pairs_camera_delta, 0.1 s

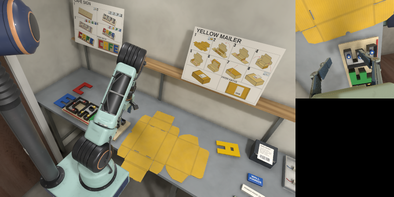R -151 116 1218, -16 68 72, -48 58 -66, 103. Base. Camera 1760, 5 -75 -66

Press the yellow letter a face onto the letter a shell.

position x=+61 y=+14 z=-9 rotation rx=-0.6 ry=+0.9 rz=-3.3 | base forward=+0 left=+0 turn_left=+0.0
